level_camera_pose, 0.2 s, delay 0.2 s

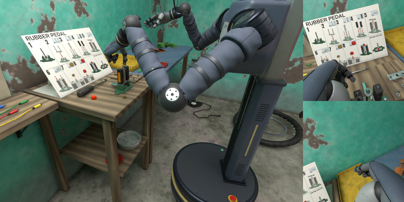R -6 101 1181, -74 57 -36, -48 -7 88, 96, tips 15 -12 123, 21 106 124, 4 106 125, -13 107 122, -28 104 102. L -146 235 814, 11 91 41, 96 2 -29, 22, tips 15 -21 125, 15 -73 125, 6 -43 74, -10 -41 66, -22 -40 59. Base. Camera 1190, 1 48 88, 100 -3 0
R499525545426557464452493588096t500500500i500500500m500500500r500500500l500500500 L463559453511591541596502471022t500500500i500500500m500500500r500500500l500500500 B500500500

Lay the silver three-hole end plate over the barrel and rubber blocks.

R498525545 L464557453511591541596501471024t500502500i500498500l501501501
